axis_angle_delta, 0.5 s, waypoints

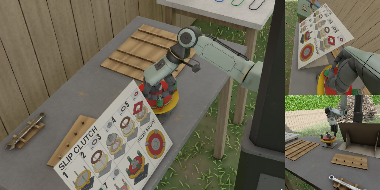R 97 468 143, 0 1 -100, -59 80 1, 8, tips 23 35 129, 24 71 132, 8 52 89, -13 48 79. Base. Camera -866 82 1149, 66 31 -69, 37 -93 -6

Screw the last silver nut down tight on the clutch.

position: 0.0 -0.1 0.0; rotation: -0.06 0.06 1.00 5.8; gripper: 0.0; thumb: 0.1 1.8 -0.7; index: 0.3 -1.4 -0.9; middle: 0.0 0.0 -0.7; ring: 0.0 0.0 -0.7
base: 0.0 0.0 0.0
